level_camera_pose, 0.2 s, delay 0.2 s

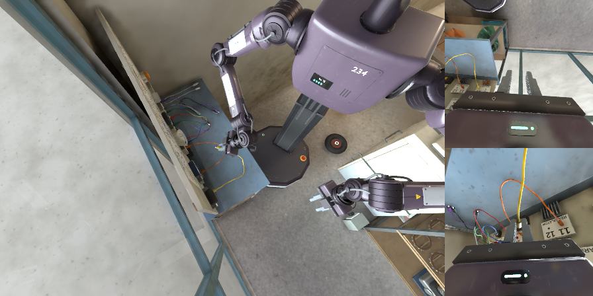R -45 993 334, -57 82 8, -14 0 -99, 11. L 326 842 51, -26 96 -13, 46 0 -89, 30. Base. Camera 1125, -4 95 32, 100 4 0
R489748333443582508486500401011 L582710263474596487546500411030 B500500500

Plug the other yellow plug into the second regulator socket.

R479747326446581477538500408000
